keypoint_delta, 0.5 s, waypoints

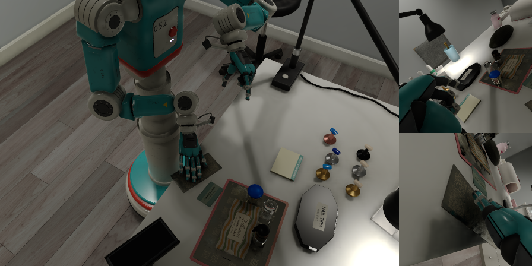R -22 736 464, -11 98 -15, 20 -12 -97, 20, tips 37 68 49, 18 95 63, 3 102 66, -11 95 64, -27 82 55. L 85 550 546, -20 90 -39, -65 18 74, 47, tips 10 7 80, 10 -70 80, 4 -29 49, -7 -26 44, -14 -26 40. Camera 1469, 0 79 61, 100 0 0

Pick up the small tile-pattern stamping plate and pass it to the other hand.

R497501520500499501491500509t500500500i500499502m501496504r500500500l501500500 L500500500497501503503499496t500500500i500500500m500500500r500500500l500500500
